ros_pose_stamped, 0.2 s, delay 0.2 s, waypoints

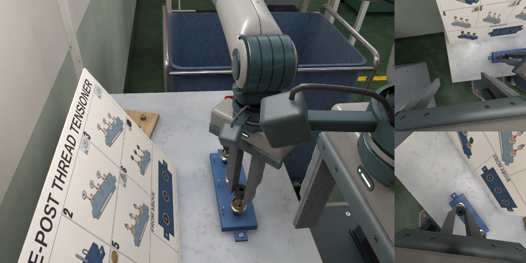R 525 164 85, 0 1 -100, 70 -71 0, 25. L 505 404 245, 0 0 -100, 0 -100 0, 128. Base. Camera 656 531 555, -9 -75 -66, -99 10 2
right_pose: {position: {x: 0.5249, y: 0.1635, z: 0.0851}, orientation: {x: -0.926, y: -0.378, z: -0.002, w: 0.002}}
right_gripper: {position: 0.0248}
left_pose: {position: {x: 0.5051, y: 0.4036, z: 0.2451}, orientation: {x: 1.000, y: 0.000, z: -0.001, w: 0.001}}
left_gripper: {position: 0.1280}
base: {forward: 0.0000, left: 0.0000, turn_left: 0.000}

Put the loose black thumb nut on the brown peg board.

right_pose: {position: {x: 0.5694, y: 0.1086, z: 0.1151}, orientation: {x: -0.943, y: -0.333, z: -0.003, w: 0.001}}
right_gripper: {position: 0.0000}
left_pose: {position: {x: 0.5044, y: 0.4032, z: 0.2456}, orientation: {x: 1.000, y: 0.000, z: 0.000, w: 0.000}}
base: {forward: 0.0005, left: 0.0006, turn_left: 0.000}
